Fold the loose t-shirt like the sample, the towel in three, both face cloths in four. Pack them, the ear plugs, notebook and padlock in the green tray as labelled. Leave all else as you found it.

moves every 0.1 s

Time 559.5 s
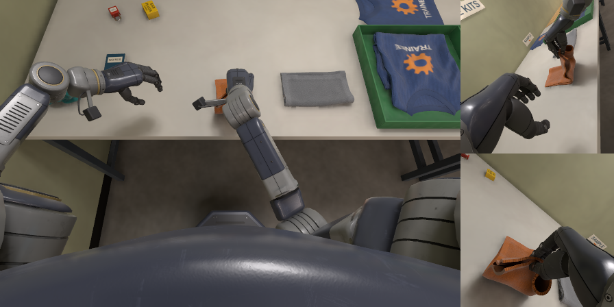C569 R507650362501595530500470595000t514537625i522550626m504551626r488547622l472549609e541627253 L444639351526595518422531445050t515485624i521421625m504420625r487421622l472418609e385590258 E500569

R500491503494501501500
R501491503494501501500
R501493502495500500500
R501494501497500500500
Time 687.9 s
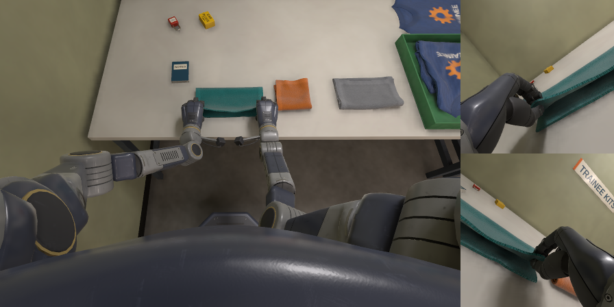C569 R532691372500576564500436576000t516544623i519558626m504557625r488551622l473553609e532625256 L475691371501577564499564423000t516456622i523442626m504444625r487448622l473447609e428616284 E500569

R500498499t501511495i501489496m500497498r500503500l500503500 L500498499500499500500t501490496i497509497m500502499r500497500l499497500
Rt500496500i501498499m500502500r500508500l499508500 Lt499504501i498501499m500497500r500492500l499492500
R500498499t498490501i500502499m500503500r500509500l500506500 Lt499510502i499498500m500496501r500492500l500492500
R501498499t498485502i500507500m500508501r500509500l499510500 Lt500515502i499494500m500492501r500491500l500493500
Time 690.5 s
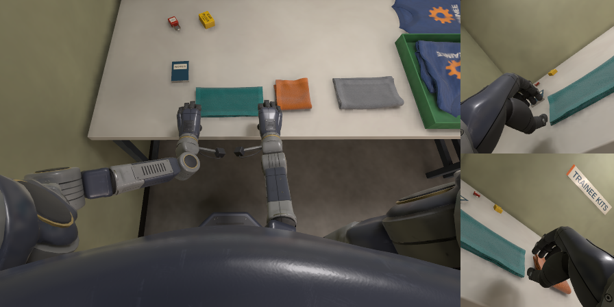C569 R532678357500577564501436577028t515526624i521568626m504568625r488569622l473571609e526622235 L474678356500577564500564423028t515474625i521432626m504431626r487431622l472430609e414614275 E500569

R501492496e488494498 L501491496
R502496497e494497500 L501495498
hold
R501499499
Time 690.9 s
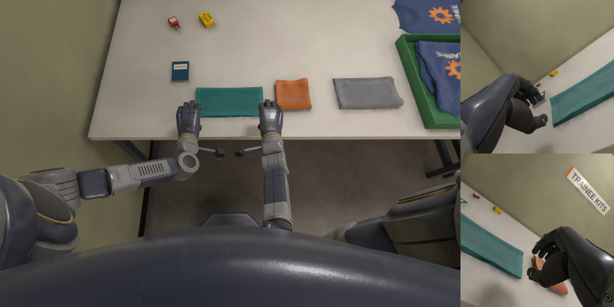C569 R532676356500577564501436577028t515526624i521568626m504568625r488569622l473571609e523620234 L474676355500577564500564423028t515474625i521432626m504431626r487431622l472430609e413614274 E500569

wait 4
L501500499
hold
hold
hold
L495494496501499500500t500501500m500499500r500499500l500499500
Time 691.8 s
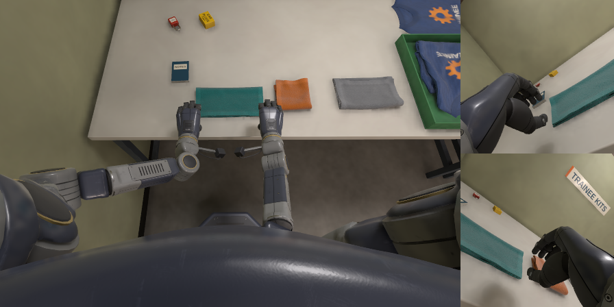C569 R532676356500577564501436577028t515526624i521568626m504568625r488569622l473571609e523620234 L474676355500577564500564423028t515474625i521432626m504431626r487431622l472430609e413614274 E500569

L489487493503498500500t500503500i500498500m500498500r500497500l500497500
L482480490504497501500m500498500e483490496
L477475488505496501500t500503500i500497500m500497500r500497500l500497500e480488495
L476473488505495500500t500503500l500498500e480488492
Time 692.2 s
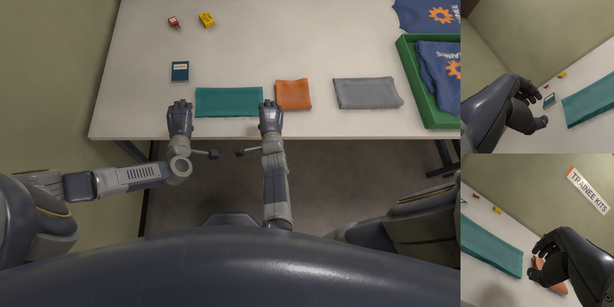C569 R532675356500577564501436577028t515526624i521568626m504568625r488569622l473571609e523620234 L467668352497573568503568427033t515477625i521429626m504429626r487428622l472427609e406610272 E500569

L477472488505495500500t500503500i500497500m500497500r500498500l500497500e482488491
L478471489505495501500t500503500i500497500r500498500e483487491
L479470490505495501500t500503500i500497500m500497500r500497500l500497500e483487491
L480469491501496500500e481483491
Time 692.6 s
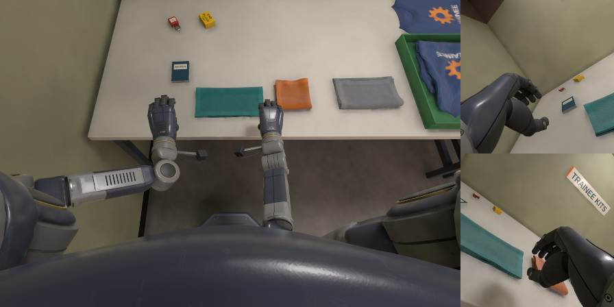C569 R532675356500577564501436577028t515526624i521568626m504568625r488569622l473571609e523620234 L456655347491568573508574433040t515480625i521426626m504426626r487425622l472423609e398604268 E500569

L480468492497498500500t500503500i500497500m500497500r500497500l500497500
L480467492496499500500
L480467493495498499500t500503500i500497500m500497500r500497500l500497500
L481466494495498499500
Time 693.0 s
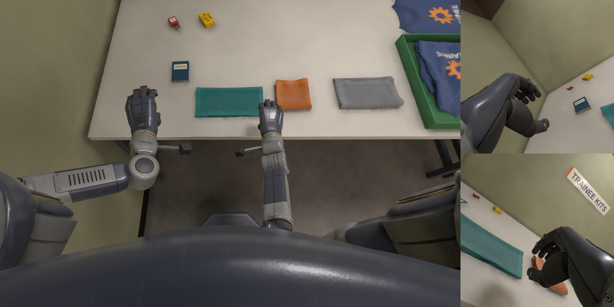C569 R532675356500577564501436577028t515526624i521568626m504568625r488569622l473571609e523620234 L447641344490572569511569429046t515483625i521423626m504423626r487422622l472420609e388593263 E500569

L483466494495499500500t500502500i500498500m500498500r500498500l500498500e482469491
L487472495496499500500e486473494
L492480496
L497489498499500500500
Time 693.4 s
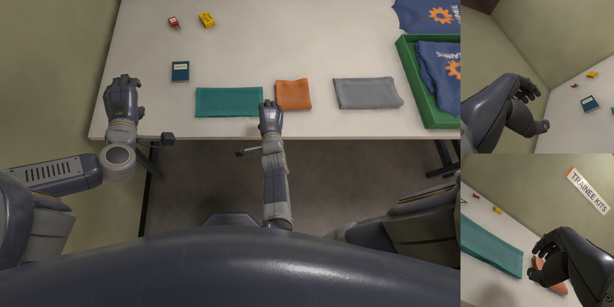C569 R532676356500577564501436577028t515526624i521568626m504568625r488569622l473571609e523620234 L441629342489576564512565425049t514485625i521421626m504421626r487421622l472418609e381582259 E500569

hold
hold
hold
Le501507491
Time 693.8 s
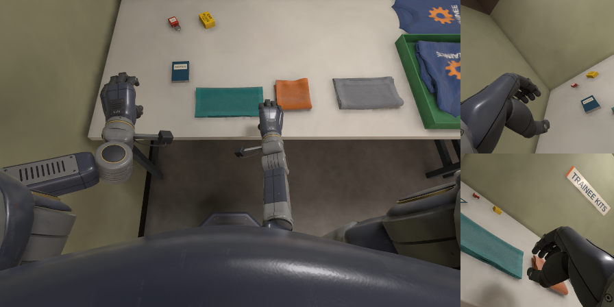C569 R532676356500577564501436577028t515526624i521568626m504568625r488569622l473571609e523620234 L441628342489577563512564424049t514485625i521421626m504421626r487420622l472418609e381581259 E500569

Le505518476
Le510526466
Le513527464
L500499499e516525466
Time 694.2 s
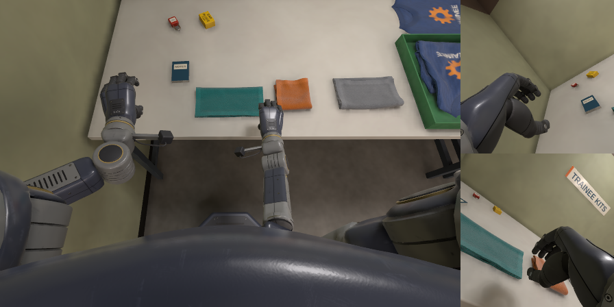C569 R532675356500577564501436577028t515526624i521568626m504568625r488569622l473571609e524620234 L441628342489577563512564424049t514485625i521421626m504421626r487420622l472418609e385590247 E500569

Le519525467
Le523525469
Le525523471
Le519515480
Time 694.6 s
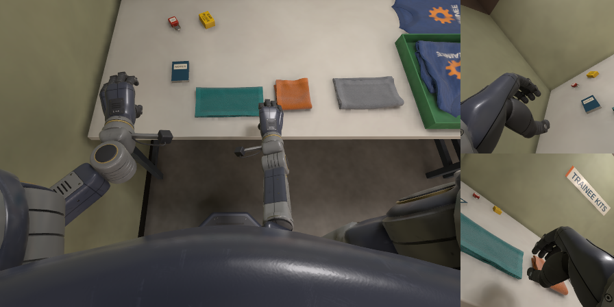C569 R532675356500577564501436577028t515526624i521568626m504568625r488569622l473571609e523620234 L440628342489577563512564424049t514485625i521421626m504421626r487420622l472418609e394601233 E500569

hold
hold
hold
hold
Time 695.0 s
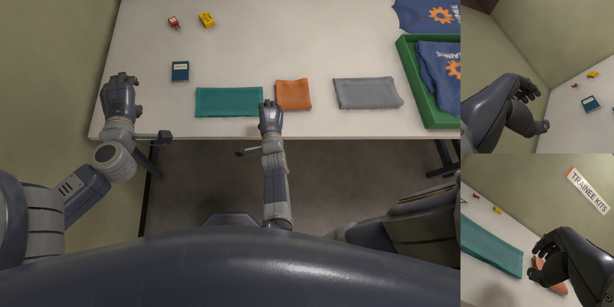C569 R532675356500577564501436577028t515526624i521568626m504568625r488569622l473571609e523620234 L440628342489577563512564424049t514485625i521421626m504421626r487420622l472418609e396603231 E500569

R500499499
R499500500
R497500501499501501500
R494500502498501502500
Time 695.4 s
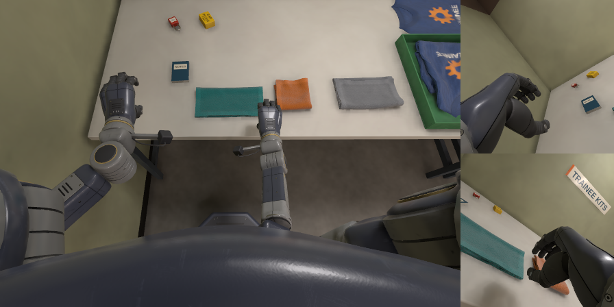C569 R531676356500578563502437578028t515526624i521568626m504568625r488569622l473571609e522620235 L440628342489577563512564424049t514485625i521421626m504421626r487420622l472418609e396602231 E500569

R491500504498501502500 L501499499
R488501505497501502500e497499505
R485500506496501502500e498500505
R483500507496500503500
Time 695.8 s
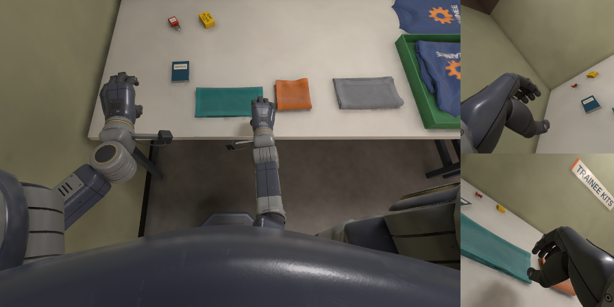C569 R525676359499581559505441581028t515526624i521568626m504568625r488569622l473571609e521620237 L440628342490577563512564424049t514485625i521421626m504421626r487420622l472418609e396602231 E500569

R479499508496500504500
R476498510495499504500
R473496512494498504500
R471494513494497504500
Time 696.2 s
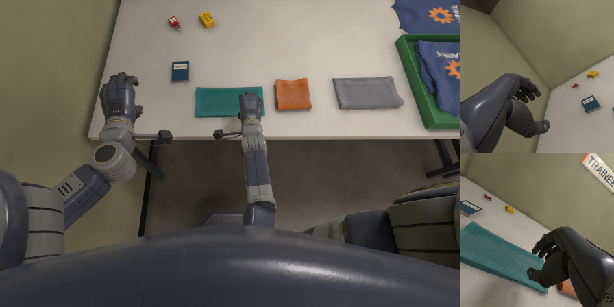C569 R513675364492585552507449586028t515526624i521568626m504568625r488569622l473571609e518618242 L440628342489577563512564424049t514485625i521421626m504421626r487420622l472418609e396602231 E500569

R468492514494496504500
R466490514494494504500e495497518
R465486515494492503500e494496520
R461482517494490503500e496497523
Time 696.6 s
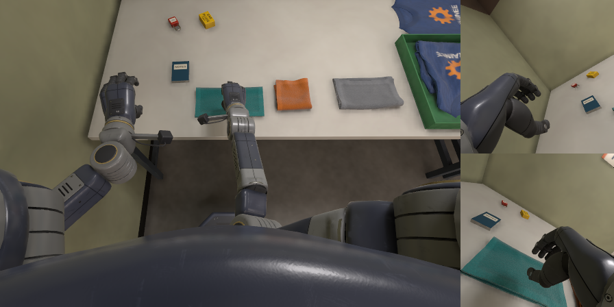C569 R497671371483589542500457590028t515526624i521568626m504568625r488569622l473571609e515617250 L440628342489577563512564424049t514485625i521421626m504421626r487420622l472418609e396602231 E500569

R463479517495489503500e498497524
R465477515496487502500e500497525
R467475515497485501500e502497526
R469474514498484500500
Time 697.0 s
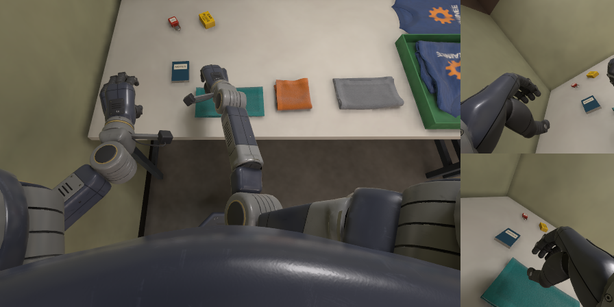C569 R481661378474591532482463591028t515526624i521568626m504568625r488569622l473571609e515615261 L440628342490577563512564424049t514485625i521421626m504421626r487420622l472418609e396602230 E500569

R473473512499483499500
R476472510500481498500e509496529
R481474507500480497500e513497530
R487476505501480496500e514496530
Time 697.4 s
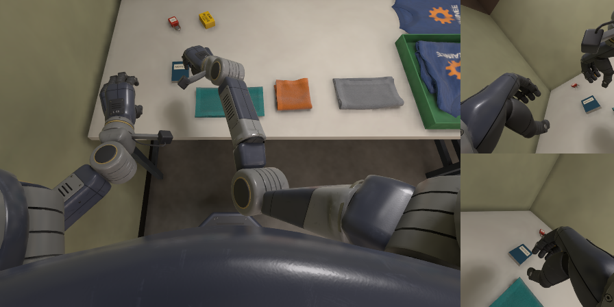C569 R471650382471593523455465582028t515526624i521568626m504568625r488569622l473571609e518613274 L440628342489577563512564424049t514485625i521421626m504421626r487420622l472418609e396602230 E500569

R492479503501479495500e515495529
R497482501502479494500e516494529
R503486499502480493500e518494527
R508490498501480492500e520493526
